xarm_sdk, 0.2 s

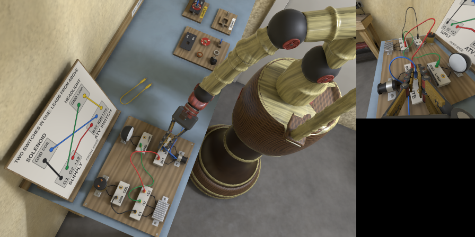R 411 397 972, 19 80 -57, 98 -21 3, 9. Base. Camera 368 780 2127, 3 -41 -91, -90 -40 15
arm.set_servo_cartesian([410.9, 397.1, 972.3, 177.0, -55.3, 80.1])
arm.set_gripper_position(59)
base.move(0.0, 0.0, 0.0)

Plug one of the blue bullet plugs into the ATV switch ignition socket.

arm.set_servo_cartesian([408.6, 394.5, 963.8, 177.2, -54.4, 79.9])
arm.set_gripper_position(0)
base.move(0.1, -0.1, 0.0)
